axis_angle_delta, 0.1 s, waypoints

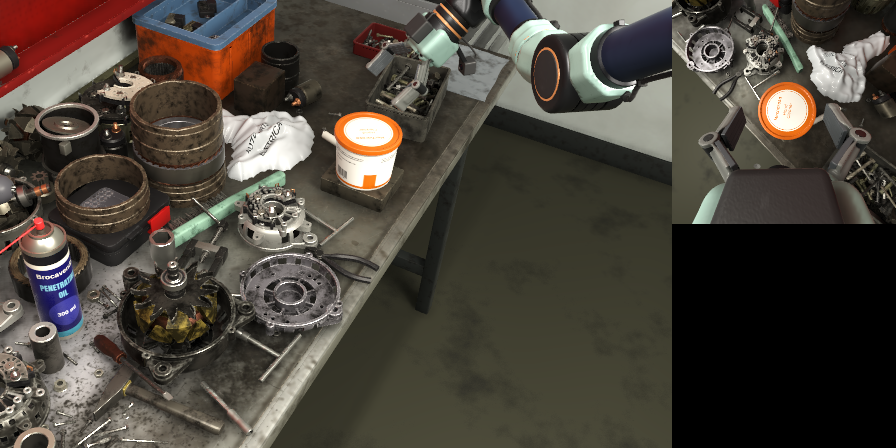R 346 438 206, -47 50 -73, 73 68 0, 96. Base. Camera -716 126 900, 70 24 -67, 39 -92 7

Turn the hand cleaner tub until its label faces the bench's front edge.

position: 0.0 0.0 -3.0; rotation: -0.03 -0.21 -0.98 0.3
base: 0.1 0.0 0.0
